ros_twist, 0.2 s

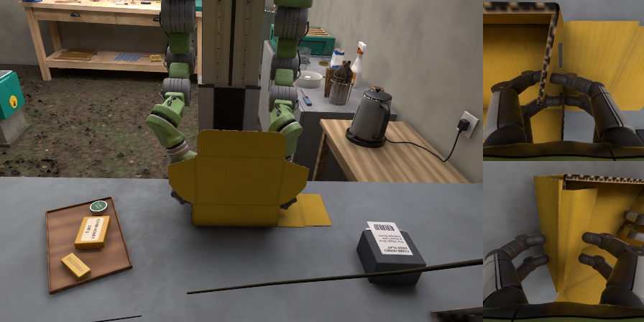R 564 -103 43, 19 42 -89, -6 91 41, 50, tips 18 -32 131, 18 34 132, -18 31 131, -18 -31 131. L 566 118 10, 11 -2 -99, 4 100 -2, 0, tips 17 -12 129, 18 -27 138, -18 -8 124, -18 8 126. Base. Camera 1347 -79 674, -84 9 -54, 7 100 6

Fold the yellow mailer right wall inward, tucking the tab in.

right_twist: {linear: {x: 0.009, y: 0.002, z: -0.019}, angular: {x: -0.20, y: -0.20, z: -0.02}}
right_gripper: {position: 0.046}
right_thumb: {thumb_x: 0.000, thumb_y: 0.000, thumb_z: 0.000}
right_index: {index_x: 0.000, index_y: 0.000, index_z: 0.000}
right_middle: {middle_x: 0.000, middle_y: 0.000, middle_z: 0.000}
right_ring: {ring_x: 0.000, ring_y: 0.000, ring_z: 0.000}
left_twist: {linear: {x: 0.000, y: 0.002, z: 0.000}, angular: {x: 0.00, y: 0.00, z: 0.00}}
left_gripper: {position: 0.000}
left_thumb: {thumb_x: 0.000, thumb_y: 0.000, thumb_z: 0.000}
left_index: {index_x: 0.000, index_y: 0.000, index_z: 0.000}
left_middle: {middle_x: 0.000, middle_y: 0.000, middle_z: 0.000}
left_ring: {ring_x: 0.000, ring_y: 0.000, ring_z: 0.000}
cmd_vel: {linear: {x: 0.000, y: 0.000}, angular: {z: 0.00}}
